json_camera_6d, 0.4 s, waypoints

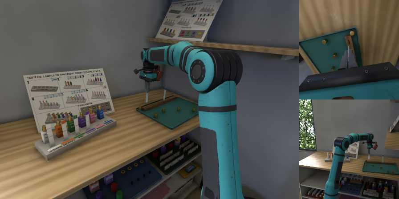R -16 -59 1026, -5 92 39, -69 -31 65, 0. Camera 488, 5 -92 -38
{"arm": {"position": [-0.016, -0.059, 1.026], "rotation": [-0.718, 0.235, -0.656, -0.695, -0.310, 0.649], "gripper": 0.000}}

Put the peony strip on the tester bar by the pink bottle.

{"arm": {"position": [-0.080, -0.077, 0.946], "rotation": [-0.689, 0.244, -0.683, -0.723, -0.300, 0.622], "gripper": 0.000}}
